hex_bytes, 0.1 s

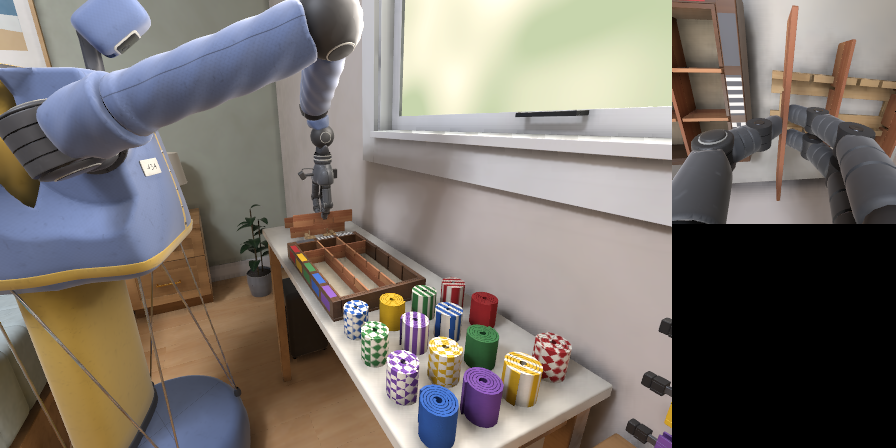R -55 313 1089, -3 100 8, -34 -8 94, 0, tips 0 -11 176, 15 10 177, -15 10 178. Base. Camera 434, -1 31 95, 100 3 0

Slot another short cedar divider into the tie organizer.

80F6E37EB7F480E7F5FFF800800800800800800800800800800800800
